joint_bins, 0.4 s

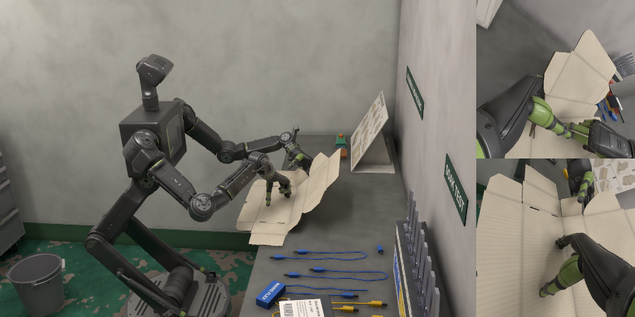R joints 49 16 -51 92 44 -77 -4, 513 -5 20, 6 -13 -99, 57 82 -7, 96, tips 15 -13 123, 24 107 124, 7 101 125, -10 40 66, -21 39 60. L joints 35 17 -5 70 75 -69 36, 605 131 82, -9 -97 -22, -94 1 34, 96, tips 15 12 123, 23 -106 124, 6 -106 125, -10 -40 66, -22 -40 60. Torso joints 370. Base. Camera 780 -1769 992, -21 89 -40, 98 20 -7

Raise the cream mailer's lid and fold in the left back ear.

128 128 128 125 128 130 127 255 128 128 128 128 127 128 127 130 127 128 128 128 128 128 128 100 134 137 177 131 131 134 255 128 128 128 129 128 128 128 128 128 128 128 128 128 128 128 128 128 128 128
